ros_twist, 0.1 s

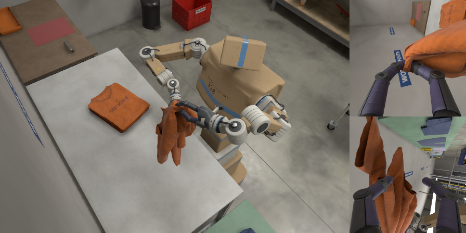R 385 31 395, 45 87 -19, -89 45 -4, 60, tips 0 -39 146, 0 38 147. L 492 136 751, 26 -93 -26, -6 25 -97, 0, tips 0 9 147, 0 -7 148. Base. Camera 888 606 1558, -36 -45 -82, -80 60 3

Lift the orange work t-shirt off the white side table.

right_twist: {linear: {x: 0.022, y: -0.003, z: -0.130}, angular: {x: 0.04, y: 0.12, z: -0.26}}
right_gripper: {position: 0.060}
right_thumb: {thumb_x: 0.000, thumb_y: 0.000, thumb_z: 0.000}
right_index: {index_x: 0.000, index_y: 0.000, index_z: 0.000}
left_twist: {linear: {x: 0.000, y: 0.000, z: 0.000}, angular: {x: 0.00, y: 0.00, z: 0.00}}
left_gripper: {position: 0.000}
left_thumb: {thumb_x: 0.000, thumb_y: 0.000, thumb_z: 0.000}
left_index: {index_x: 0.000, index_y: 0.000, index_z: 0.000}
cmd_vel: {linear: {x: 0.000, y: 0.000}, angular: {z: 0.00}}
